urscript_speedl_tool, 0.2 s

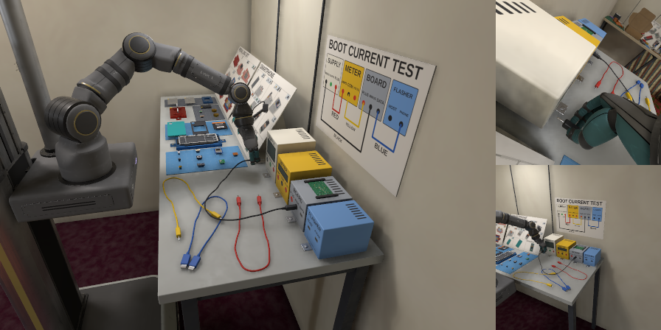R 32 491 914, 16 94 29, 12 27 -96, 8, tips 14 30 103, 18 50 104, 3 51 105. Base. Camera 541, 1 49 87, 100 -2 0

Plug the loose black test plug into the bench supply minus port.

speedl(in_tool([0.023, -0.006, 0.003, -0.02, -0.01, 0.05]), a=5)
rq_move(255)
set_thumb([0.000, 0.000, 0.000])
set_index([0.000, 0.000, 0.000])
set_middle([0.000, 0.000, 0.000])
set_base([0.000, 0.000, 0.00])
